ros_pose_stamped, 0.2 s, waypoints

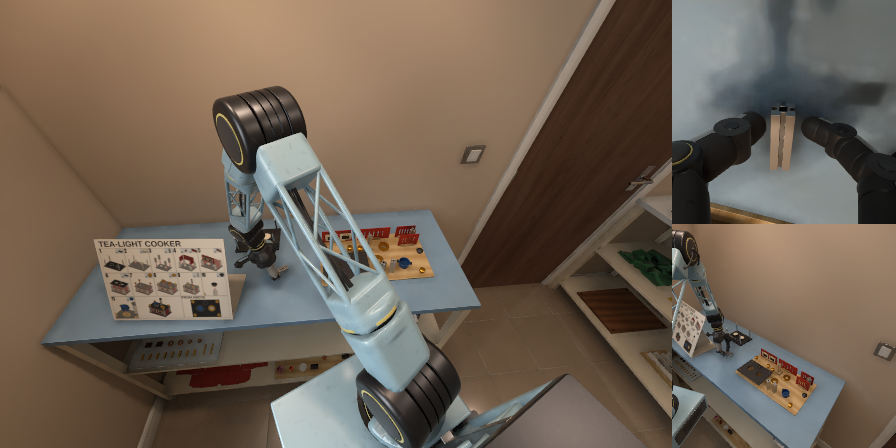R 655 112 907, 1 -15 -99, 100 5 0, 30, tips 0 -28 176, 30 124 157, 0 25 178, -30 124 158. Base. Camera 13 166 1757, 63 -33 -70, -46 -89 0
pose: {position: {x: 0.6549, y: 0.1121, z: 0.9074}, orientation: {x: 0.689, y: 0.721, z: -0.054, w: 0.056}}
gripper: {position: 0.0298}
thumb: {thumb_x: 0.0000, thumb_y: -0.0277, thumb_z: 0.1760}
index: {index_x: 0.0303, index_y: 0.1243, index_z: 0.1568}
middle: {middle_x: 0.0000, middle_y: 0.0254, middle_z: 0.1779}
ring: {ring_x: -0.0303, ring_y: 0.1240, ring_z: 0.1577}
base: {forward: 0.0000, left: 0.0000, turn_left: 0.000}

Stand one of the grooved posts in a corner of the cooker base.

pose: {position: {x: 0.6545, y: 0.1114, z: 0.9062}, orientation: {x: 0.689, y: 0.721, z: -0.054, w: 0.056}}
gripper: {position: 0.0300}
thumb: {thumb_x: 0.0000, thumb_y: -0.0275, thumb_z: 0.1760}
index: {index_x: 0.0303, index_y: 0.1245, index_z: 0.1564}
middle: {middle_x: 0.0000, middle_y: 0.0255, middle_z: 0.1778}
ring: {ring_x: -0.0303, ring_y: 0.1246, ring_z: 0.1573}
base: {forward: 0.0001, left: 0.0000, turn_left: 0.000}
